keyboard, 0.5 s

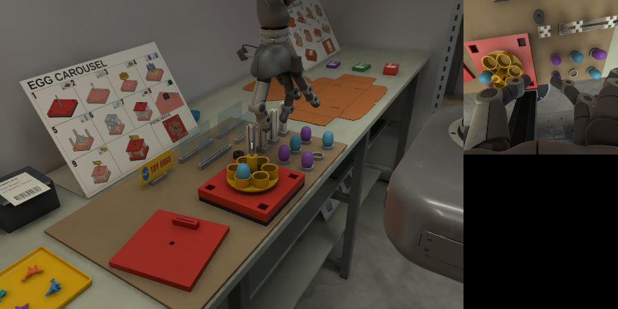R 86 361 827, 2 100 1, 71 -2 71, 37, tips 0 -32 176, 30 123 159, 0 29 178, -30 117 163. Base. Camera 1314, -2 48 88, 100 4 0

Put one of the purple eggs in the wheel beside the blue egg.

> d24 f59 w38 e18 ring 0 2 -2
